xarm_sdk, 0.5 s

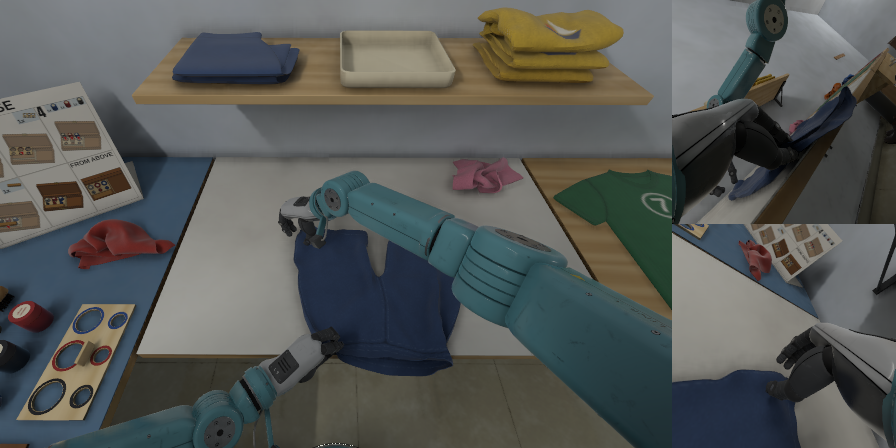R 575 86 41, 4 6 -100, 57 82 7, 32, tips 15 23 125, 21 70 126, 4 71 126. L 330 1 22, 48 -56 -67, -43 51 -74, 0, tips 15 -36 125, 21 -50 125, 5 -48 126. Base. Head 0 50. Camera 130 0 605, 65 0 -76, 0 -100 0
right.set_servo_cartesian([574.5, 86.5, 41.0, 176.1, -0.1, 145.1])
right.set_gripper_position(287)
right.move_thumb(15.2, 22.9, 124.7)
right.move_index(21.1, 69.9, 125.6)
right.move_middle(4.1, 70.7, 125.6)
left.set_servo_cartesian([329.7, 1.3, 22.4, -132.2, 0.1, -139.7])
left.set_gripper_position(0)
left.move_thumb(15.4, -35.8, 124.8)
left.move_index(20.6, -50.0, 125.5)
left.move_middle(5.2, -47.9, 125.9)
base.move(0.0, 0.0, 0.0)
head.move(0.0, 49.7)

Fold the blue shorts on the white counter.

right.set_servo_cartesian([575.2, 86.4, 26.7, 176.1, -0.1, 145.1])
right.move_thumb(14.6, 22.4, 124.6)
right.move_middle(3.9, 71.0, 125.8)
left.set_servo_cartesian([329.7, 1.3, 22.5, -132.2, 0.1, -139.7])
left.move_thumb(18.2, -61.4, 114.0)
left.move_index(19.1, -31.8, 117.5)
left.move_middle(4.8, -39.5, 121.1)
head.move(-0.1, 49.5)
